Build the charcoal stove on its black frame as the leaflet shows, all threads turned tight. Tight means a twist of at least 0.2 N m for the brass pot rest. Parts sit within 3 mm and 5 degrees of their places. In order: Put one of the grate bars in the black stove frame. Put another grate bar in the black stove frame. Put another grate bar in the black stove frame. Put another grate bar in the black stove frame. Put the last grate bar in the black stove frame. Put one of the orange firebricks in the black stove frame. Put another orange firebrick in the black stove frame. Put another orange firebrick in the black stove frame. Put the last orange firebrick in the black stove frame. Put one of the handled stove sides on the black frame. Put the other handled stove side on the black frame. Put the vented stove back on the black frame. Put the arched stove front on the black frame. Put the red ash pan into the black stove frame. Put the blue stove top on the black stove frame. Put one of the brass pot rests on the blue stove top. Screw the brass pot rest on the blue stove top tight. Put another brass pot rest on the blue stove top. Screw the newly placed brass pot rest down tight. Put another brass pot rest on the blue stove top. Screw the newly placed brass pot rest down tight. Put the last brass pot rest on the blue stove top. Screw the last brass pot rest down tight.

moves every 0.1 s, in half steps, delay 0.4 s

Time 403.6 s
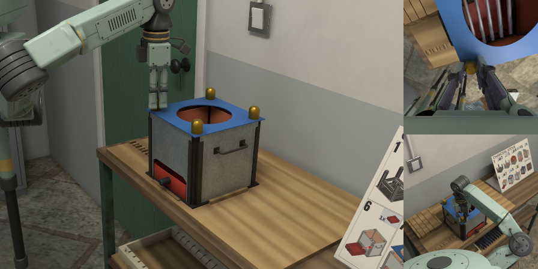C523 R475592525500600500522500403025e414560466

R498500498500614500500e500502500
R498500500500612500500e498496500
R500500500500614502500e496492502
R498500500500614500500e498498500
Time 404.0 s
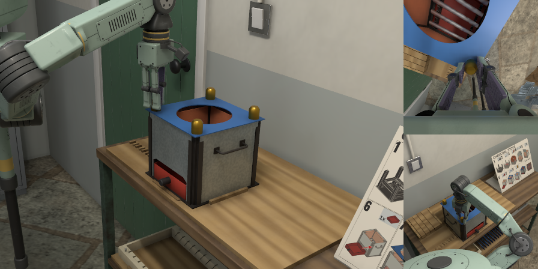C523 R476592525500600500446500416025e414560466

R498500500500606500500e498500500
R500500500500570500500
Re500498500
R500500500500506500500
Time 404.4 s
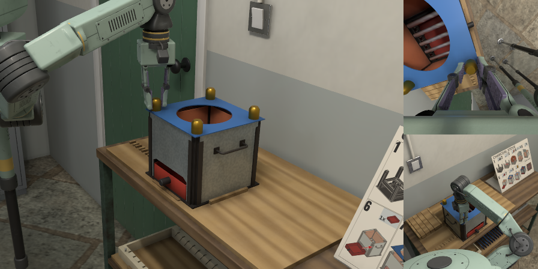C523 R475592525500600500402500480025e414560466

hold
hold
R500500500500502500519
hold
